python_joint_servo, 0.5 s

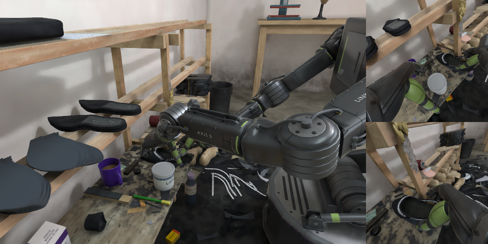R joints 50 -11 -77 39 -10 -75 163, 631 5 353, 71 18 -68, 24 -97 -1, 81, tips 15 -1 125, 21 95 125, 4 95 125, -12 95 122, -28 95 107. L joints 63 41 -69 71 81 -47 6, 612 204 452, -9 -25 -96, -94 35 0, 96, tips 15 12 123, 21 -106 124, 4 -106 125, -13 -107 122, -28 -104 102. Torso joints 18. Camera 366 800 871, 27 -87 -42, -96 -29 -1
right.servo_j([0.867, -0.193, -1.343, 0.683, -0.178, -1.316, 2.853])
right.gripper.move(0.081)
right.move_thumb(0.015, -0.001, 0.125)
right.move_index(0.021, 0.095, 0.125)
right.move_middle(0.004, 0.095, 0.125)
right.move_ring(-0.012, 0.095, 0.122)
right.move_little(-0.028, 0.095, 0.107)
left.servo_j([1.091, 0.719, -1.198, 1.234, 1.418, -0.821, 0.112])
left.gripper.move(0.096)
left.move_thumb(0.015, 0.012, 0.123)
left.move_index(0.021, -0.106, 0.124)
left.move_middle(0.004, -0.106, 0.125)
left.move_ring(-0.013, -0.107, 0.122)
left.move_little(-0.028, -0.104, 0.102)
torso.move(0.018)

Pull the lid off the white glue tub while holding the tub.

right.servo_j([0.919, 0.017, -1.393, 1.158, -0.095, -1.385, 2.689])
right.gripper.move(0.091)
right.move_thumb(0.015, -0.006, 0.125)
right.move_index(0.021, 0.100, 0.125)
right.move_middle(0.004, 0.100, 0.125)
right.move_ring(-0.012, 0.101, 0.122)
right.move_little(-0.028, 0.100, 0.105)
